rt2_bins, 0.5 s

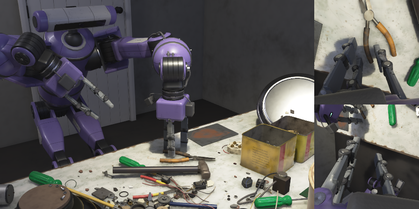R 706 -123 163, 12 66 -74, -9 -74 -67, 40. L 818 64 21, 0 0 -100, 64 -76 0, 34. Camera 1598 -475 505, -80 50 -34, 53 85 -2

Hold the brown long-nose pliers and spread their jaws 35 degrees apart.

0 128 128 128 128 128 128 175 128 128 128 128 128 128 255
